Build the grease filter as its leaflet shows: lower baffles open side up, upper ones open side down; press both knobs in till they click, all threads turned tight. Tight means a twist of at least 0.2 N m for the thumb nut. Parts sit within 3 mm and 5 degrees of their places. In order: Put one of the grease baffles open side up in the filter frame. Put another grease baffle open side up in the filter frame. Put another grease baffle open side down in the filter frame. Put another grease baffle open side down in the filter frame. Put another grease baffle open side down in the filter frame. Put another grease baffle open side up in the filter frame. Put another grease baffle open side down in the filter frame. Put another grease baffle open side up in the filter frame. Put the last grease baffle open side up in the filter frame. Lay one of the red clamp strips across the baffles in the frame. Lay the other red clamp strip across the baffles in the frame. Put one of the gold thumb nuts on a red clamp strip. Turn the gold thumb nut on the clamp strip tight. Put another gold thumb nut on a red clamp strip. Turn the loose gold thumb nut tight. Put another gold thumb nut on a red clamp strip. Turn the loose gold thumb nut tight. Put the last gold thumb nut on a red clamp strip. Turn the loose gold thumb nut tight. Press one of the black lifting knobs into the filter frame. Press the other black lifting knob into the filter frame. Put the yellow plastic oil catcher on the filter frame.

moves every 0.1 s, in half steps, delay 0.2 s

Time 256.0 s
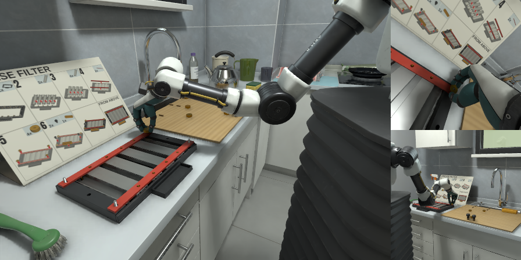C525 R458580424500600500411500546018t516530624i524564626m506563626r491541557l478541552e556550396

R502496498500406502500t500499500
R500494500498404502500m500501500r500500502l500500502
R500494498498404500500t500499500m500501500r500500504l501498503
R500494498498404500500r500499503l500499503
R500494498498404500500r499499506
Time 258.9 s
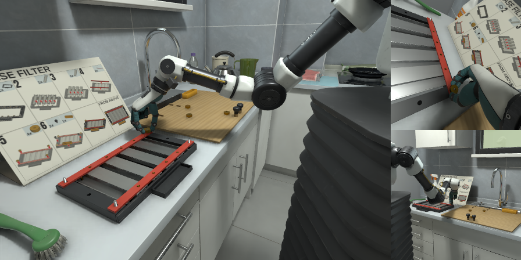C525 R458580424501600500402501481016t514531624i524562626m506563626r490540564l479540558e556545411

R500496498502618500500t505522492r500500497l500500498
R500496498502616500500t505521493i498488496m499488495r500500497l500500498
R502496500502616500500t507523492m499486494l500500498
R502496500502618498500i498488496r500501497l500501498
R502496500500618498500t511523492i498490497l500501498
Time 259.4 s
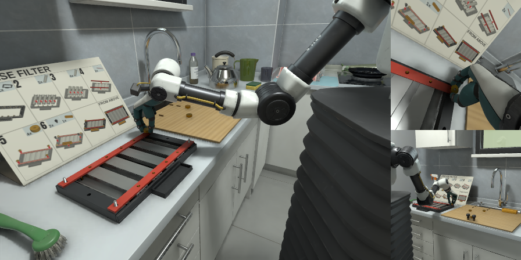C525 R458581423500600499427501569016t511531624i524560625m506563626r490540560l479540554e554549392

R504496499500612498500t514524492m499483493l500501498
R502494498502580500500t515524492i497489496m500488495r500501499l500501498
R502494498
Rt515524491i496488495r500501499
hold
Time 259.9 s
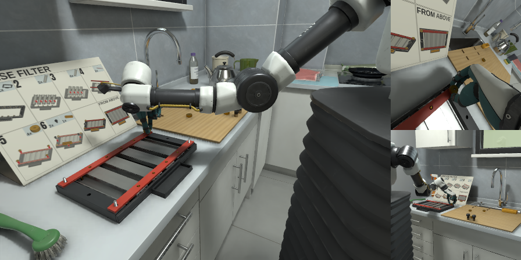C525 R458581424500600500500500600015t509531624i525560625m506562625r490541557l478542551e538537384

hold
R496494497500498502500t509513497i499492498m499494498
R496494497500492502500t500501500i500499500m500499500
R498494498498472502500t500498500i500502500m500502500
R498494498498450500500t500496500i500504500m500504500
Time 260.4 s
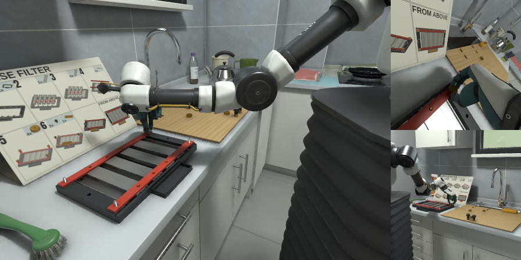C525 R458580424500600500501500600016t510531624i524562626m507561625r490542556l478542551e537536383

R501496496500426500500t502494500i500506500m500506500r500499502l500499501
R501496496500410500500t504495500m500506499l500498504
R504496499500402502500t504498500r500499506l501497504
R504494501500402502500t504500500m500501500r500499504l501499505
R504496501500400502500t502501500i499500499
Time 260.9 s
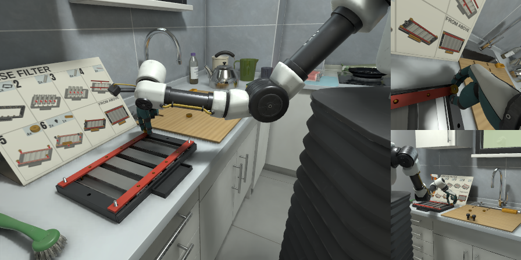C525 R458580423501600500451501587029t512524624i524568626m507568625r490541558l478540553e546544386

R502496498500406502500r500500502l500500503
R502496498500436502500r500500502
Rl500500502
Rr500500502
Rt501500500l500500501
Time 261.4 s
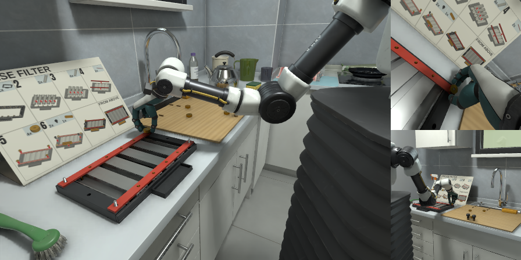C525 R458580424500600500407500537028t514525624i523568625m507568625r491540563l478539558e557550397

Rr500500502
R502496498500500500500t501505500i500497500m500495500
R503498496
Rt500504500i500497500m500494499
Rt500504500i500496500m500499499
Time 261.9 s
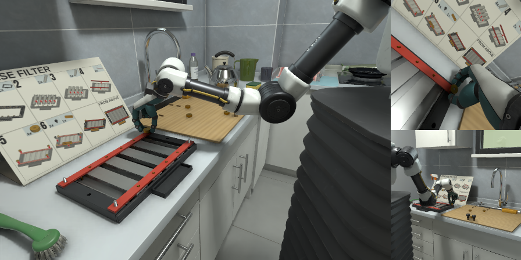C525 R458580424500600500407500537024t515527624i523567625m507566626r491540566l478539559e557550398

Rt500499500
R502498498i500499500
Rt501513496i499495498m499492497r500501499l501500499
R502498498t503528490i498488496m499486495r500500497l501500497
Rt504537482i498482493m499481491
Rt504535483m499482492r500500497
Rm499481492r499500497l500500498
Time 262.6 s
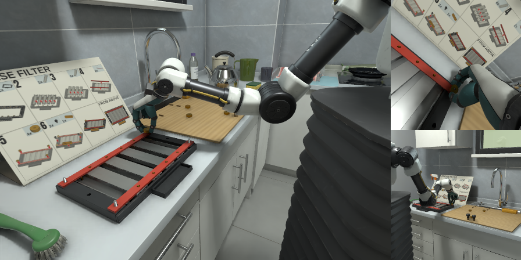C525 R458581423500600500407500537018t516531624i523564625m506564625r491540565l479539558e557550398

Rt503534484m499481491l500500498
Rr500500497l500501498
Rr500501497l501501498
hold
R500496498500504500500r500501498l500501498
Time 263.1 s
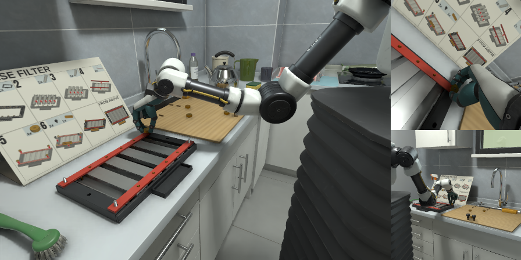C525 R458581423500600500407500537015t516533624i525562624m505563625r490540560l479540554e557550398

R500496498500512500500
R500496498500518500500
R500496498500520500500t503534483r500501499l500501499
R500496498500520500500
R500496500500522500500
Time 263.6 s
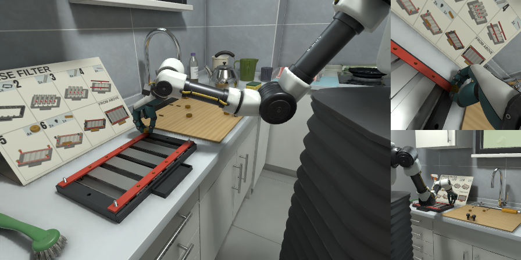C525 R458581423500600500410500544015t515533624i525562624m505563625r490541557l478541552e557550396

R502496500500522500500r499501499
R502496500500522500500
R502496500502522500500
R502496500502522500500
R502496500500522500500
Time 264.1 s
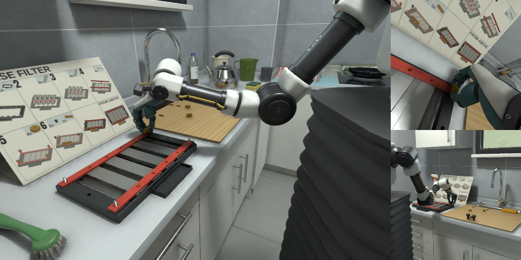C525 R458581423500600499419500558015t512532623i525561624m505563625r490542556l478542551e555550393

R502496500500522500500t509534483i496485494r500501499
R502496500500522500500
R502496500500522500500
R502496500500522500500
R504496501500522500500t513535484
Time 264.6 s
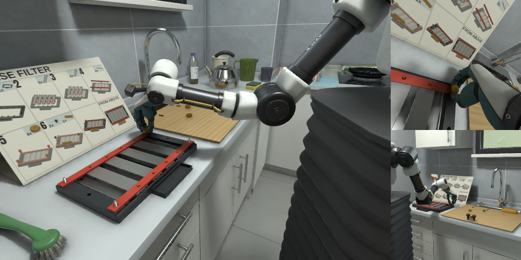C525 R458581423500600500430500572014t510533623i524561624m505563625r490543556l478542551e553549390

R504496501502522498500
R504496501502522498500
R504496501500518498500t515535483m500480490
R504496501500512500500
hold
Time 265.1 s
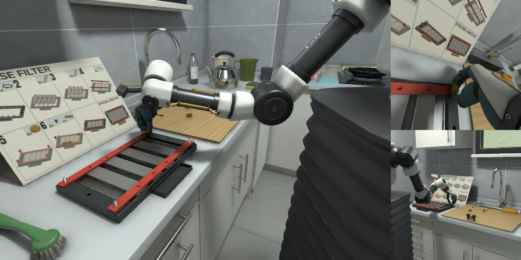C525 R458581423500600500443500582014t509533623i524560624m505564625r490543556l478542551e550547387

hold
Rt516536482
Rt513527489i498489496m500485493
R504494501500498500500t504510498i499496499m500495498
R504492501500492500500t499499500i500501500m500501500
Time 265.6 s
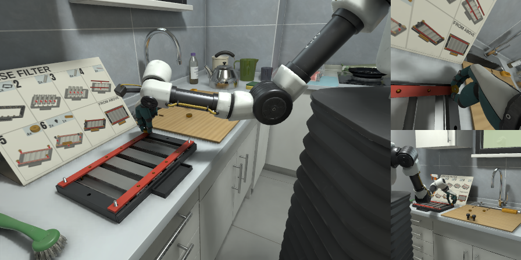C525 R458581423500600500446500584015t510532623i524560624m506564625r490543556l478542551e549547387

R504494501500474500500t499497500i500503500m499503500
R504494499500452500500t500496500i500505500m499504500
R504494499500432500500
R504496499500424500500m500501500
R502496498500446500500t503497500r500499502l500500502
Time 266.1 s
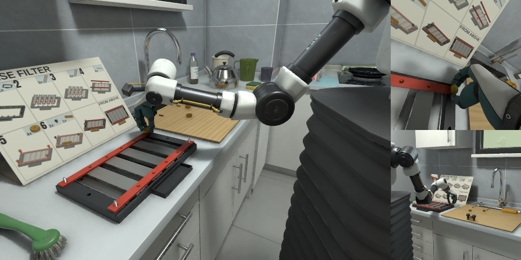C525 R458580423500600500429500571023t509528624i524565624m506567625r490543556l478542551e552548389

Rt504498500r500498506l501498505
Ri499501500l500499504
Rt503500501i499501501r500499503l501497504
Ri500501501r500500502l500498503
Ri500501501r500500502
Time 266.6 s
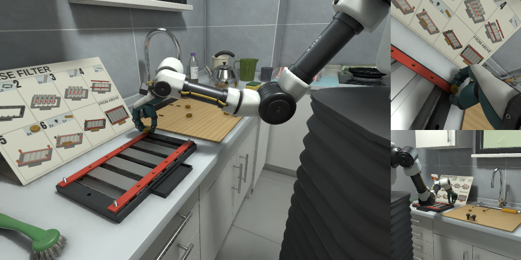C525 R458580423500600500411500546027t513525624i524567624m506568625r490541561l478541555e556550395

Rt501505500i500496500m500496500r500499505l500500503
R502498498500498500500t501506500i500495500
R502500498i500495500m500496500
Rt500502500i500499500m501500500
Rt501513496i499493498m500494498r500501498l501500499
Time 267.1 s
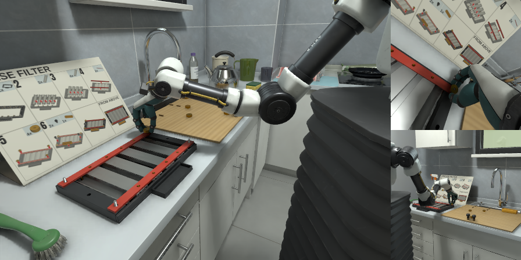C525 R458580423500600500411500546021t515529625i524564626m506565625r490540566l478539560e556550395

Rt503528489i498486495m500487494r500500497l501500497
Rt505537482i497481492m499482491
Rt503529488i497485495m499486494r500500497l501500497
Rt502524490i498488496m499488495r500500497l501501497
Rt502526490m500487495r500500497
Rt503529487i497485495m500485494r500500497l500500498
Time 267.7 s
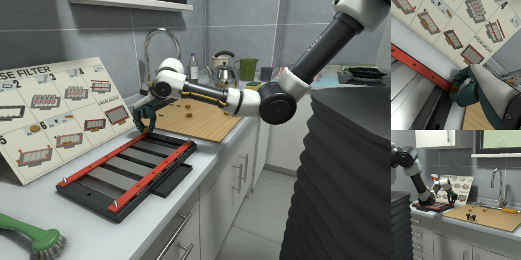C525 R458581423500600500411500546016t516532624i524562625m506564624r490540563l479539556e556550395

Rt502524490i497488496m500488495r500500497l500500498
Rt502526489i497487495m500487494l500500498
Rt502529487i497485494m500485493r500501498l500501498
Rt503533484i497483493m499483492r500501498
R502496498500502500500t503531486i498485494m499484493l500501499
R502496500500506500500t503534483i498483493m499483492r500501499l500501499
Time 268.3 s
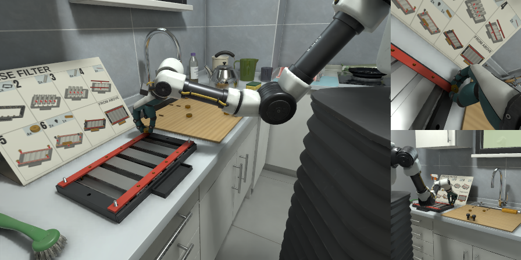C525 R458581423500600500411500546016t516532624i524562625m506564625r490540558l479540552e556550396

R500496500500512500500
R500496498500516500500t502527488i497487495m500486494r499501499l500501499
R500496498502516500500r499501499
R500496500502516500500t502526490i496488496m500487495
R502496500500516500500t502524490i497489496m500488495r500502499
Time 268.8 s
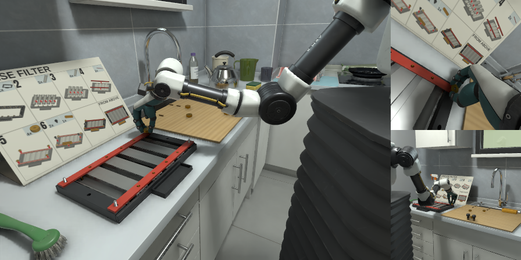C525 R458581423500600499414501551015t515533623i525561625m505564624r490541557l478542551e556550394

R502496500500516500500t503526490i497488496m500487495
R502496500500516500500t505530487i497486495m500485494r500501500
R502496500500516500500t506533485i497484494m500484493
R502496500500516500500t507535484i497483494m499483492
R502496500500516500500
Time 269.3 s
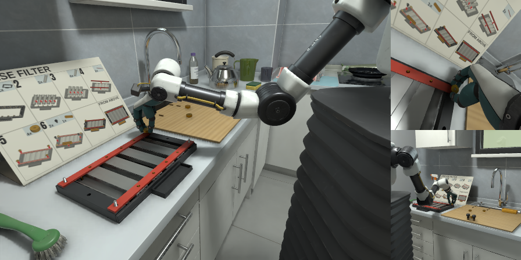C525 R458581423500600500421500562016t512532624i524562625m506564625r490543555l478542551e554549392

R502496500502516500500
R502496500502516500500
R502496500500516500500t509534483i497484493
R502496500500518500500
R502496500500518500500
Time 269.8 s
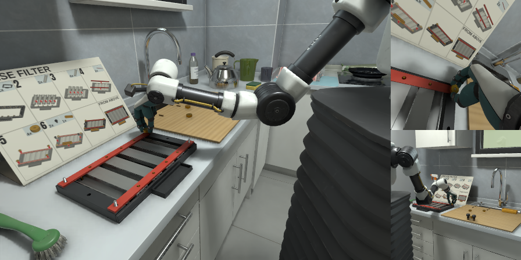C525 R458581423500600500430500571015t511533623i524561625m505564625r490543556l478542551e553549390

R502496500502516500500t511534484m500483492
R502496500500516500500
R502496500500516500500
R502496500500516500500t513534484
hold
